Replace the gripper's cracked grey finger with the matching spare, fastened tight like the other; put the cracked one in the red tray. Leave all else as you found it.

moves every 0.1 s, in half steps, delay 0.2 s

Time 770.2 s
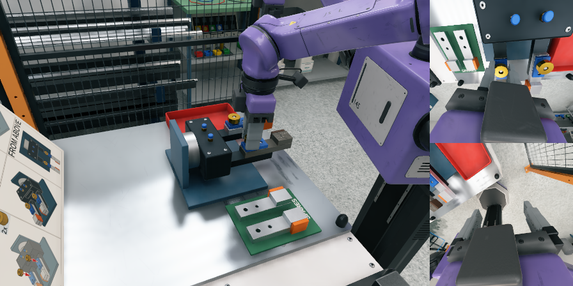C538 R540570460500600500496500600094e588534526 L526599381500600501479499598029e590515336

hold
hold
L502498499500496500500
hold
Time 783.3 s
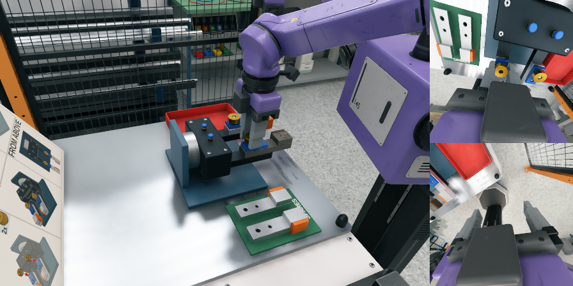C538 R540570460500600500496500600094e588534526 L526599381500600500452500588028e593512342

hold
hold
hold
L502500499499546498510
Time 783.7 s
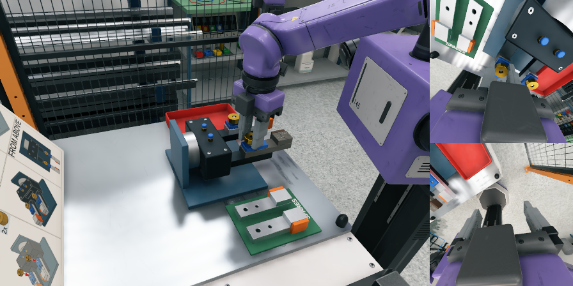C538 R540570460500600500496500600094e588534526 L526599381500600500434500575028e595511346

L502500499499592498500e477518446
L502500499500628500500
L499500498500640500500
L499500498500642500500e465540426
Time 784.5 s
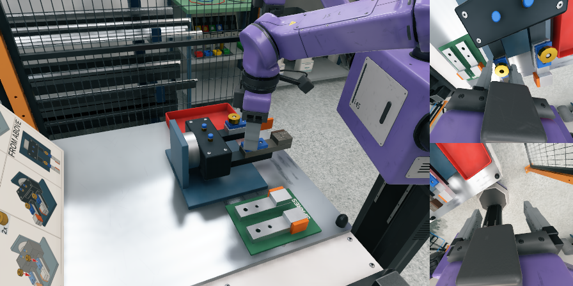C538 R540570460500600500496500600094e588534526 L526599381500600500528500596038e588518331

L500500500500640500500
L498500501500640500500e468552455
L500500500500642500500
L500500500500642500500
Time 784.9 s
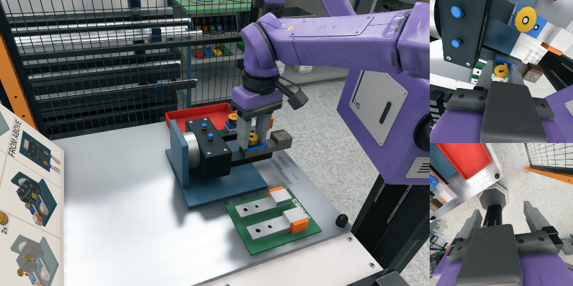C538 R540569460500600500496500600094e588534526 L526599381500600500589500545038e582526322

L500500500500642500500e472554467
L500500500500640500500
L500500500500640500500
L500500500500640500500e476552479
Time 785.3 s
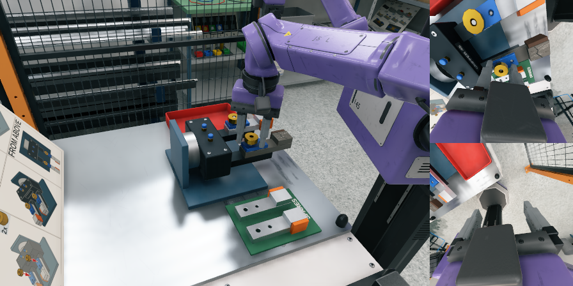C538 R540570460500600500496500600094e588534526 L526599381500600500594500465038e577535316

L500500500500642500500
L500500500500642500500
L500500500500642500500
L500500500500642500500e480550488
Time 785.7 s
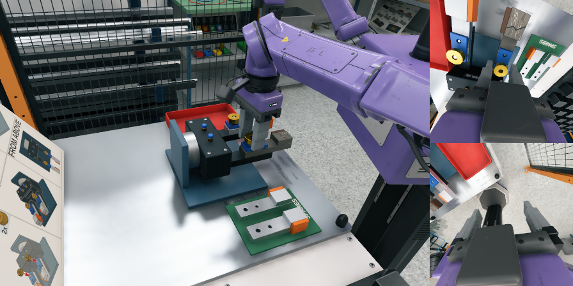C538 R540570460500600500496500600094e588534526 L526599381500600500539500408038e573544312

L500500500500642500500
L500500500499640498500
L499500498499640498500e479552497
L500500500500640500500
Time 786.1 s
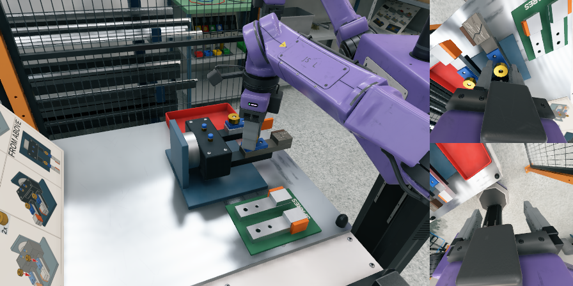C538 R540570460500600500496500600094e588534526 L526598381500600500459500409038e569551310

L500502500502634499500
L500502500500596500500
L500500500500546500483
L500500500500472500500
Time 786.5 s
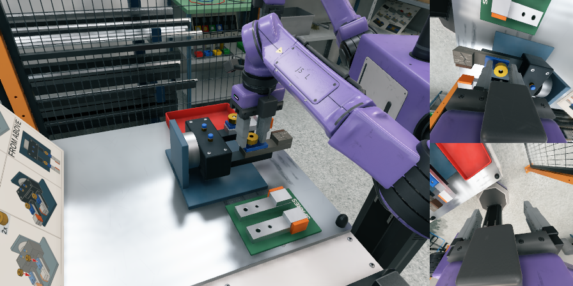C538 R540570460500600500496500600094e588534526 L526598381500600500409500458038e566560310

L500500500500414500500e511472499
L500500500500374500500
L500498500500360500500
L500498500500356500490e518452504
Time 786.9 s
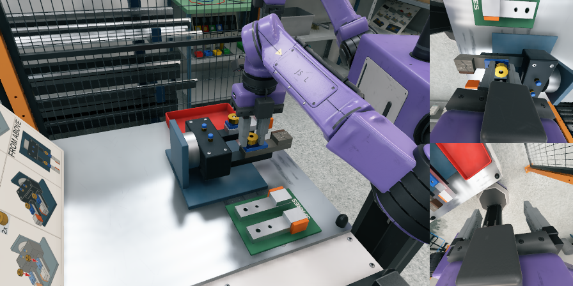C538 R540569460500600500496500600094e588534526 L526599381500600500405500469029e566559310

L499498498500358500500
L497498499500358500500
L497498499500356500500e521452510
L497498499500356500500
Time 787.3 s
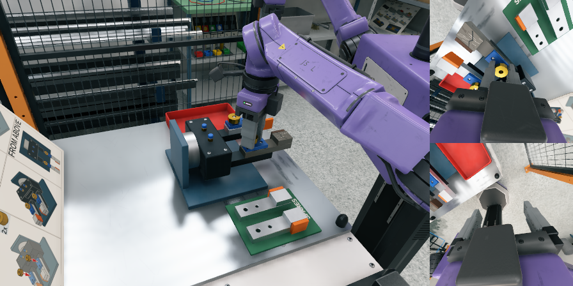C538 R540569460500600500496500600094e588534526 L526599381500600500457500410029e569552310

L497498499500356500500
L498498496500356500500e524450517
L498498496500356500500
L498498496500356500500
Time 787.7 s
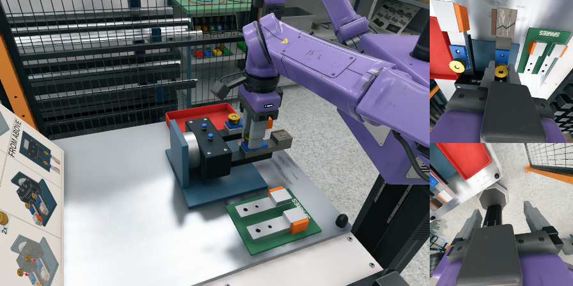C538 R540569460500600500496500600094e588534526 L526599382500600500537500407029e573543312

L498498496500356500500e524450526
L498498496498356501500
L500498496497358499500
L500498496499358498500e531448538
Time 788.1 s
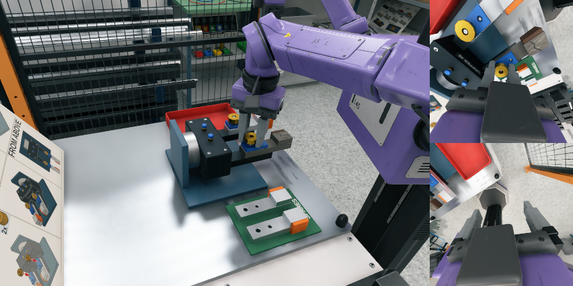C538 R540570460500600500496500600094e588534526 L526599382500600501590500456029e577535315

L500498496499358498500
L500498496499358498500e532450546
L500498496499360498500
L502498495499360498500e533454557
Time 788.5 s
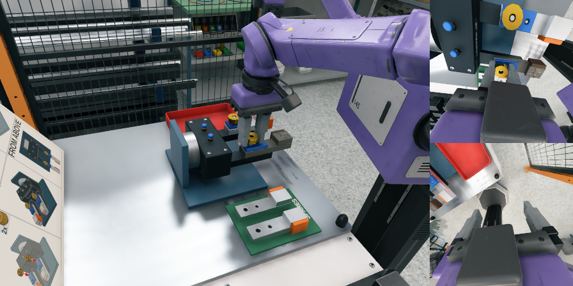C538 R540570460500600500496500600094e588534526 L526599382500600501589500545029e582526321

L503498496497360499500
L501498497498362501500e535460565
L501498497498362501500
L501498497500362500500
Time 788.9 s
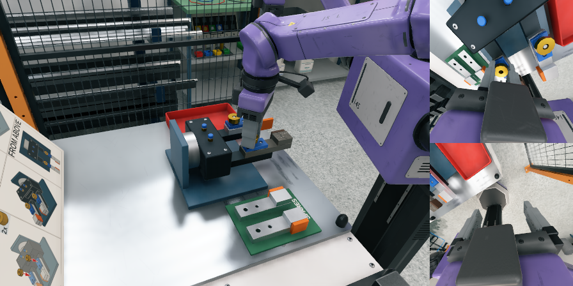C538 R540570460500600500496500600094e588534526 L526598381500600501529499596029e588518330

L502498499500370500500
L502496499500406500500e522482552
hold
L502498499500482500500
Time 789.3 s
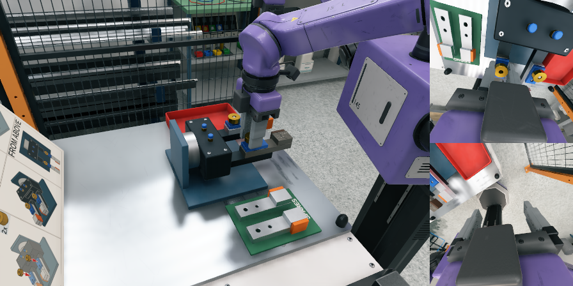C538 R540570460500600500496500600094e588534526 L526598381500600500452500588028e594512342

hold
hold
hold
L500488500
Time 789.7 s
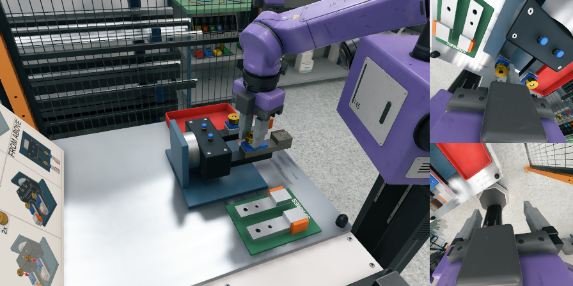C538 R540570460500600500496500600094e588534526 L526598381500600500433500575028e595511346

L499476498
L493452486500502500500
L482438469500506500500
L462436438500510500500
L443450410500514500500
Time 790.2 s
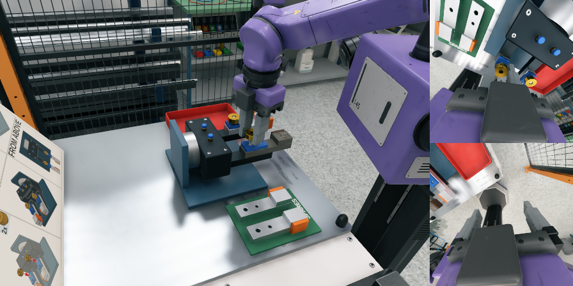C538 R540570460500600500496500600094e588534526 L525595381500600500434500575028e596511345

L427472387499516498500e464526446
L420488372499516498500e453534443
L418500369498518501500e449540443
L422508372498518501500
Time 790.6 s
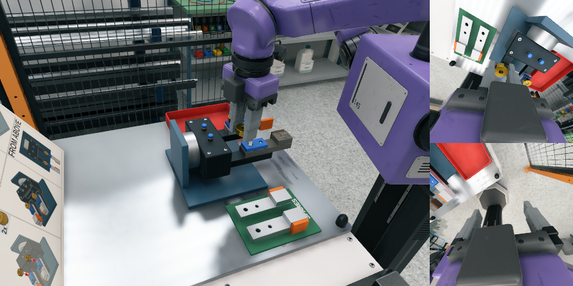C538 R540569460500600500496500600094e588534526 L518586368500600500439500579028e594513339

L432532388498518501500
L443562410498518501500
L459600438498518501500
L472628458499518503500
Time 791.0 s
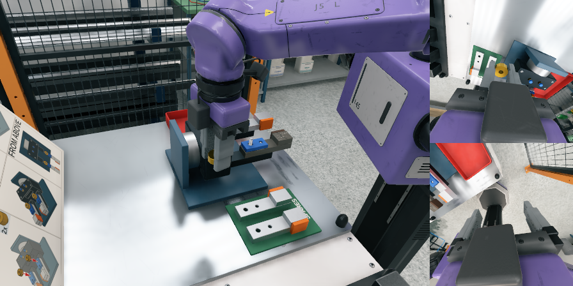C538 R540570460500600500496500600094e588534526 L504587347501600500448500585028e585520330

L484644472499518503500e460548469
L487642479501518502500e461550471
L491616487501514502500e467544479
L493584490501510502500e476532488
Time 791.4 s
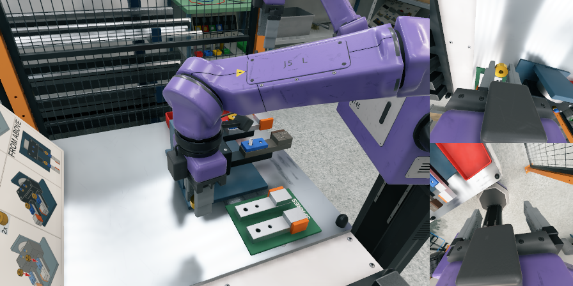C538 R540570460500600500496500600094e588534526 L499605338501600500457500590028e578527325

L498546496e486518494
L500520500
hold
hold
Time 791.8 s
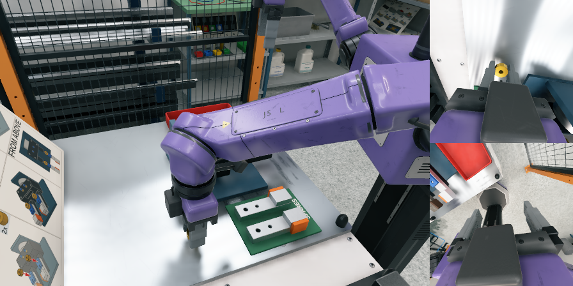C538 R540570460500600500496500600094e588534526 L497622336500600500463500593028e573534322

L500500500
hold
L500502500
L500504500
L500508500
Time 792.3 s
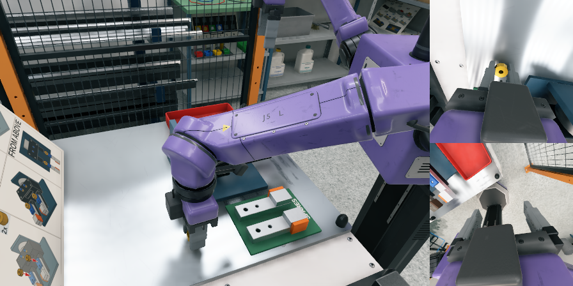C538 R540570460500600500496500600094e588534526 L497622336500600500463500593028e573534322

L500512500
L500514500
L500514500
L500514500
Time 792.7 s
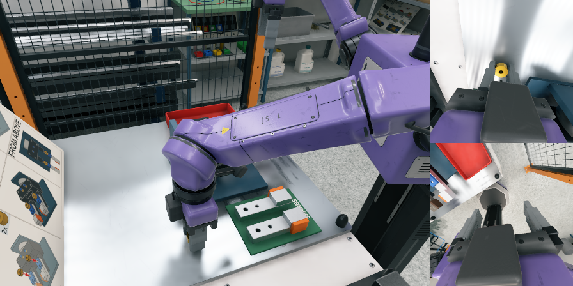C538 R540570460500600500496500600094e588534526 L497624336500600500463500593028e573534322

L500516500
L500500500
hold
hold
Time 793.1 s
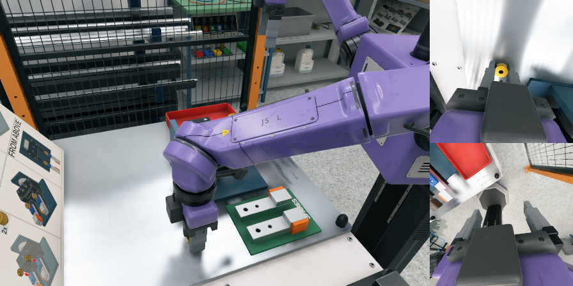C538 R541569460500600500496500600094e588534526 L497625336499600500463500593028e572535322

hold
hold
hold
L501500502500500500510
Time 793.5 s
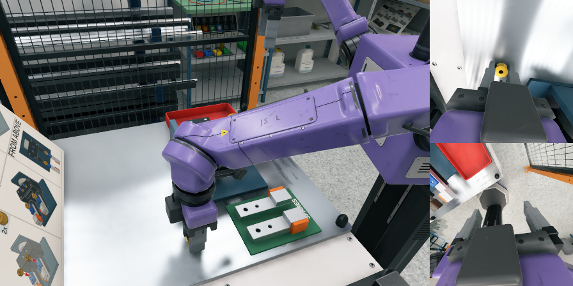C538 R540570460500600500496500600094e588534526 L497625336500600500463500593028e572535322

hold
hold
hold
L502496499
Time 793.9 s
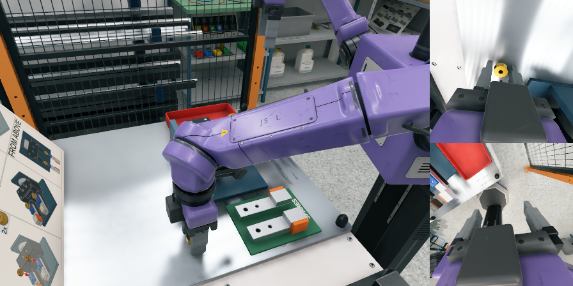C538 R540570460500600500496500600094e588534526 L497625336500600500463500593038e572534323

L502488499
L504472503
L508448512
L518424527500502500508
L532406549
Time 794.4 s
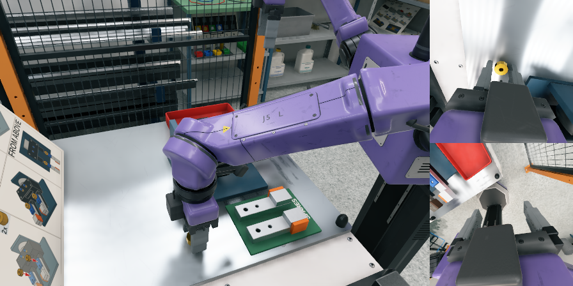C538 R540570460500600500496500600094e588534526 L497623336500600500463500593038e573534323

L544396565e548448520
L553394578e553446525
L559394585499502498500e555448528
L560400588e555452533
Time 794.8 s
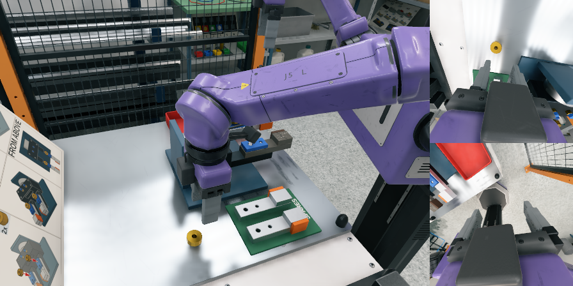C538 R540570460500600500496500600094e588534526 L502609342499600500464500593046e579526325

L563414594e552456536
L570440603e548462538
L577464611501502497500
L578484615
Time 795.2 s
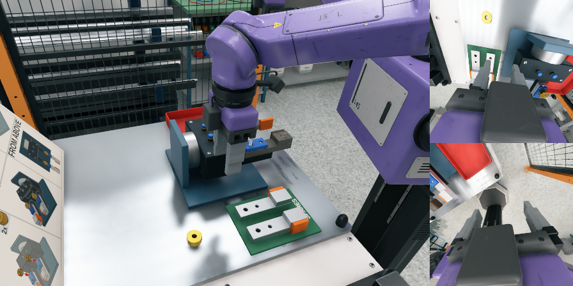C538 R540570460500600500496500600094e588534526 L511593357499600500464500593046e589518330

L571494605e530478537
L558498583e515488517
L540500556e504498500
L522502529e496502493
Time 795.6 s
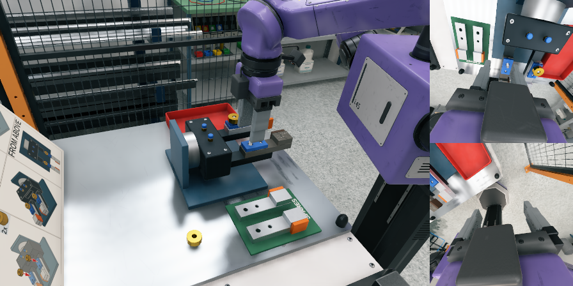C538 R540570460500600500496500600094e588534526 L525588377500600499465501594046e596513337

L508502512
L502500504500502500500
hold
hold
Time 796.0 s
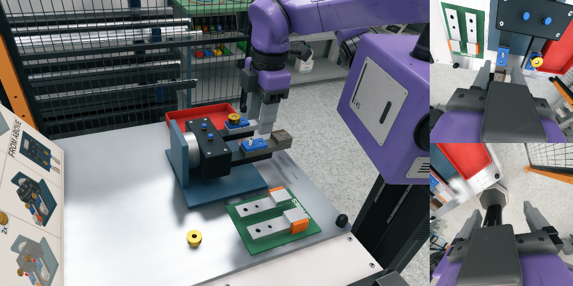C538 R540569460500600500496500600094e588534526 L529588382500600500465500594046e596512337

hold
hold
L500510500500500500496e495504494
L498522501e486510485
L498542501502498499500e474516480
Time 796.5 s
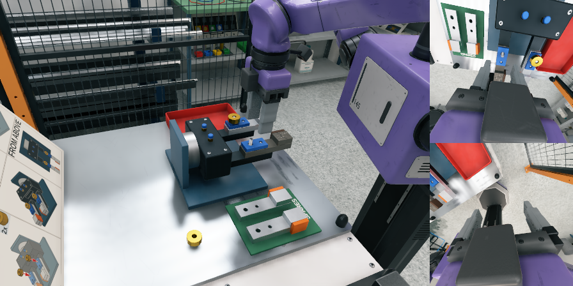C538 R540570460500600500496500600094e588534526 L529588382500600499466501594046e596512337

L496558502e471516483
L498564501e473514491
L498560501
L500544500
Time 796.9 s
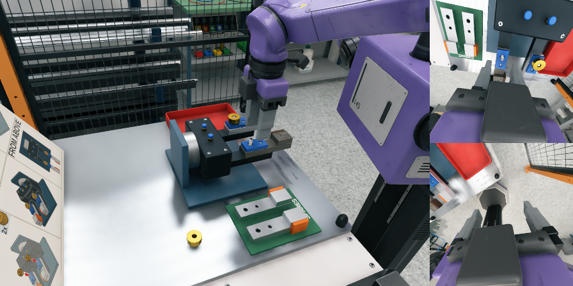C538 R540569460500600500496500600094e588534526 L528593382500600500465500594042e593514335

L500530500
L500516500
L500508500
hold
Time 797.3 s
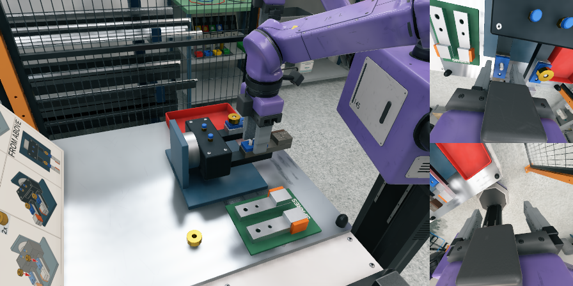C538 R540570460500600500496500600094e588534526 L528602383501600500465500594042e589516335

hold
hold
L500498500500500500478
hold
hold
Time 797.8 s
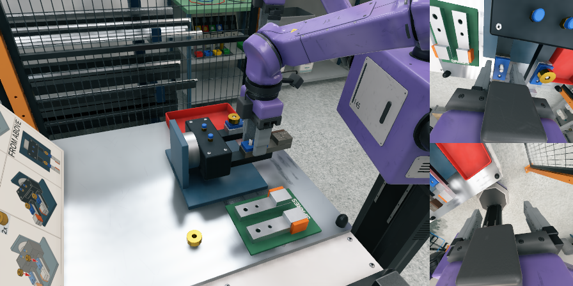C538 R540570460500600500496500600094e588534526 L528603383500600500465500594042e589516335

hold
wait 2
L500500500500500500510
L500500500500500500507
hold
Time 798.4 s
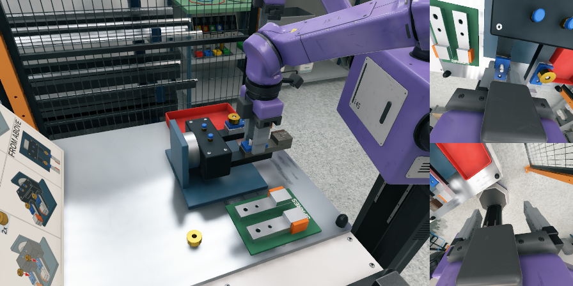C538 R540570460500600500496500600094e588534526 L528603382500600500465500594030e589516335

hold
L502498499
hold
L503496501500498500500
L503496501
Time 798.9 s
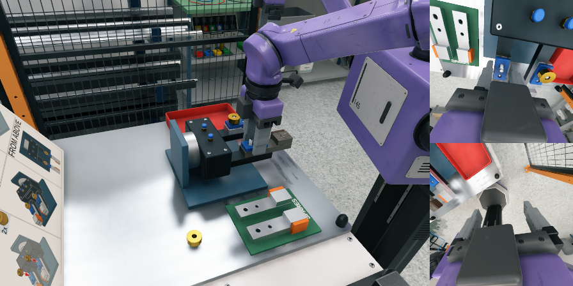C538 R540570460500600500496500600094e588534526 L528603382501600500465500594037e589516335

L503496501
L502496499500498500500
hold
hold
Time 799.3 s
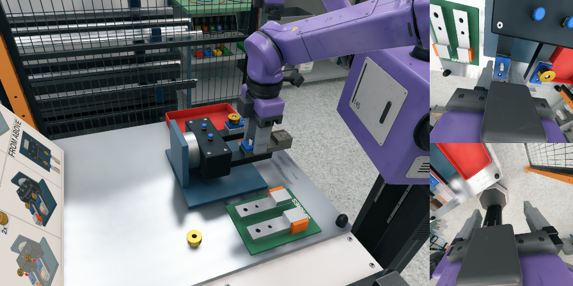C538 R540570460500600500496500600094e588534526 L528602383501600500464500593037e590516335

L500500500
L500500500500500500483
hold
hold
hold
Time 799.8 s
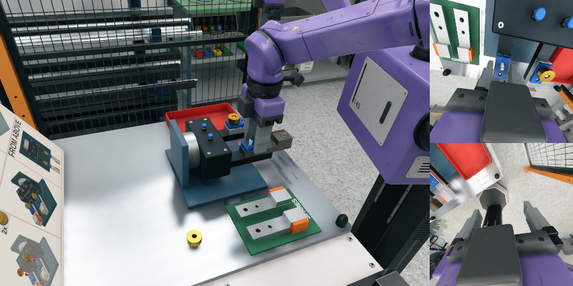C538 R540570460500600500496500600094e588534526 L529602383501600500464500593028e590516335

hold
L500500500500500500490
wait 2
L500490500
L500478500
L497456499
L493440495
L476436479
